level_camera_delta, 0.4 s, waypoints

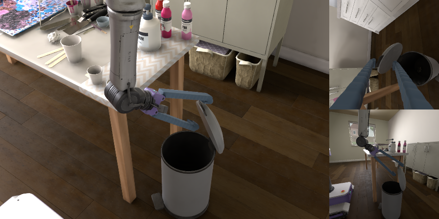R 122 977 1014, 64 62 46, -44 78 -44, 91. Camera 1551, -1 69 73, 100 1 0

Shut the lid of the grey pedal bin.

R430539490509476496499
